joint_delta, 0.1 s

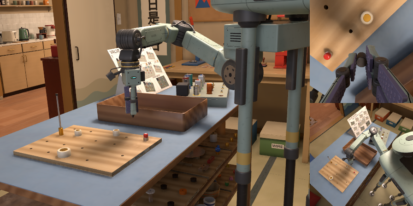R joints 8 110 -79 121 -67 89 46, 447 329 108, 0 1 -100, 92 -38 0, 14. Torso joints 617. Base. Camera -557 1004 439, 77 -59 -25, -62 -78 -4

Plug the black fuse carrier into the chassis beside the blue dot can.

R594492536542517519457486 B500500500
